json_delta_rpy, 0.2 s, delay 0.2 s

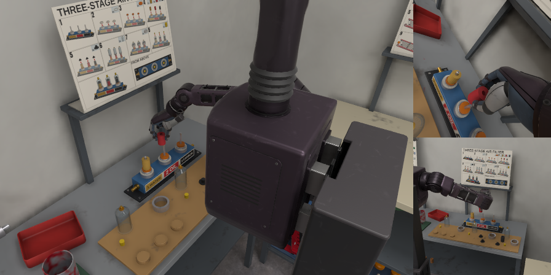R 538 -316 181, -1 0 -100, 93 36 0, 20, tips 12 21 104, 21 54 105, 5 54 105, -9 36 47, -18 35 43. Base. Camera -91 410 852, 42 -70 -58, -85 -53 2

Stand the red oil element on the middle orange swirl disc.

{"arm": {"position": {"x": 0.6, "y": -0.4, "z": -0.6}, "grip": 0.07, "thumb": {"thumb_x": -0.4, "thumb_y": -3.8, "thumb_z": 1.7}, "index": {"index_x": -0.3, "index_y": 1.8, "index_z": 0.6}, "middle": {"middle_x": 0.1, "middle_y": 1.7, "middle_z": 0.7}, "little": {"little_x": -0.3, "little_y": 1.0, "little_z": 0.1}}}
